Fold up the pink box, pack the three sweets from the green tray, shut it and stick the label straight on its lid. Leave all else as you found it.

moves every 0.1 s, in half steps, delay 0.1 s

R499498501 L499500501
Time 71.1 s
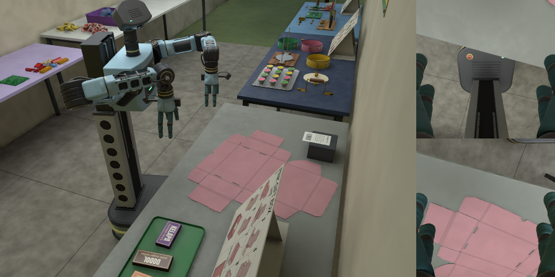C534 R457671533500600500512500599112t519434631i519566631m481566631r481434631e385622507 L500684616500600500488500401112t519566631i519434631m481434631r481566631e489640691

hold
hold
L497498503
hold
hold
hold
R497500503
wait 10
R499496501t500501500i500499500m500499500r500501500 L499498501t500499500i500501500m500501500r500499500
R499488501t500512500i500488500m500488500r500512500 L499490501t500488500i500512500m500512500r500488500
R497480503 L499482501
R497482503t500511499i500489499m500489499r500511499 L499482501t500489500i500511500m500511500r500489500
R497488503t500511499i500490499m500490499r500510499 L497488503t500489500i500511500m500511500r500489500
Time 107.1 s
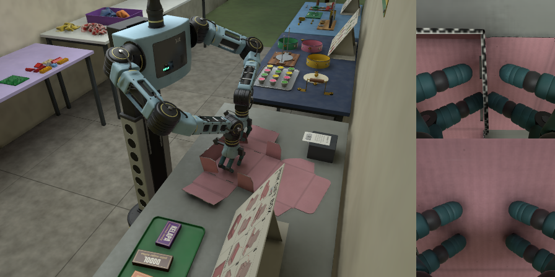C534 R519727532500600500557500582038t519473612i519527612m481527612r481473612e459641497 L533719572500600501557500582021t519519609i519481609m481494616r481508617e547636640

hold
hold
Rt500494503
hold
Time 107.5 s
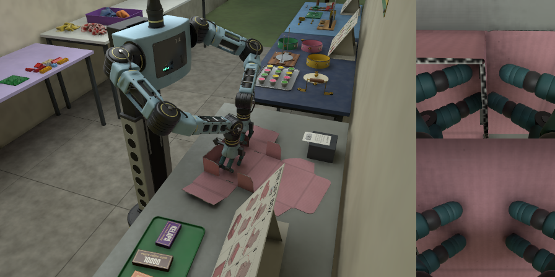C534 R519727532500600500557500582038t519473612i519527612m481527612r481473612e459641497 L534721571500600500557500582021t519519609i519481609m481493616r481508617e547637640

L507494495m500503498r500497498
L514480491m500500499r500500499e507484495
Rm500505502r500497501 L531456480t500502500i500498500m500498500r500502500
L553430465t500505500i500495500m500496500r500504500
R496518499 L574420451t500505500i500495500m500490497r500510497
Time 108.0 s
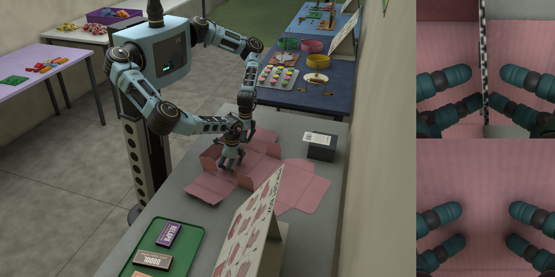C534 R519727532500600500557500582039t519473612i519527612m481527612r481472612e459641497 L538716569500600500557500582025t519521609i519479609m481491616r481510617e548634639

L590426438t500500499i500499500m500487495r500513495
L601446429t500496500i500503500m500491495r500508494
L606472423i500504500m500496496r500503495
L594504431
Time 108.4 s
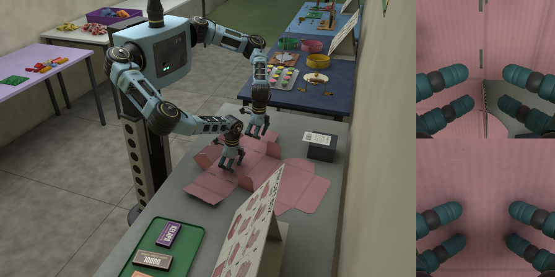C534 R519727532500600500557500582039t519473612i519527612m481527612r481472612e459641497 L553706558500600501557500582024t519520609i519480609m481480611r481520611e550630631

L567538450r500499498
L539550471m500500499
L516542488
L507522495
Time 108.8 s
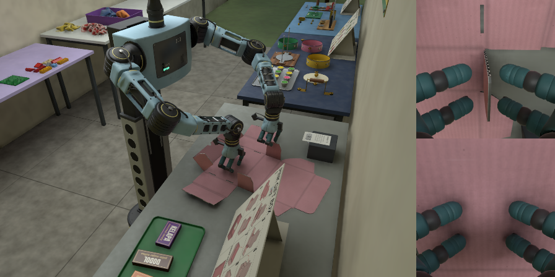C534 R519727532500600500557500582039t519473612i519527612m481527612r481472612e458641497 L562711552499600501557500582022t519519609i519481609m481480610r481519609e547633623

hold
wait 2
Rt500494503
Ri500507504
hold
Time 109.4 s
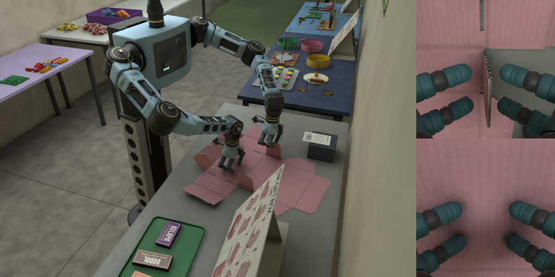C534 R519727532500600500557500582039t519473612i519527612m481528612r481472612e458641497 L562713552500600500557500582022t519519609i519481609m481480609r481519609e547633622

L500502500
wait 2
Lt500499506i500504502m500504502r500496502
hold
Lt500501506i500504502m500504502r500496502
Lt500505506i500501503m500504502r500496502
